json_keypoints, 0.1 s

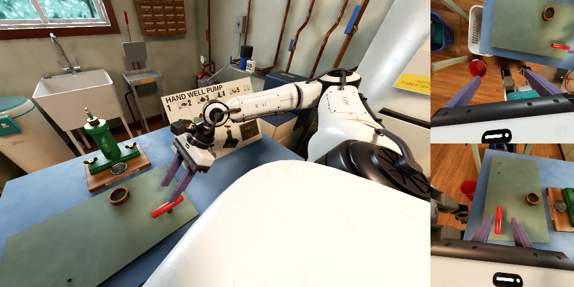R 377 -204 98, 23 57 -79, 93 -37 0, 50. L 338 158 289, 0 0 -100, 0 -100 0, 128. Base. Head -55 40. Camera 119 -69 493, 44 -62 -65, -82 -58 0
{"right": {"points": [349.8, -272.9, 192.8, 344.2, -191.1, 98.4, 409.6, -216.8, 98.3]}, "left": {"points": [337.8, 158.5, 408.8, 338.1, 84.4, 288.9, 337.8, 232.4, 288.7]}, "base": [0.0, 0.0, 0.000], "head": [-0.957, 0.701]}

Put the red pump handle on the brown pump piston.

{"right": {"points": [351.0, -258.5, 176.2, 341.4, -174.5, 84.1, 408.2, -196.1, 84.1]}, "left": {"points": [338.0, 158.7, 408.4, 338.2, 84.5, 288.6, 337.8, 232.5, 288.3]}}
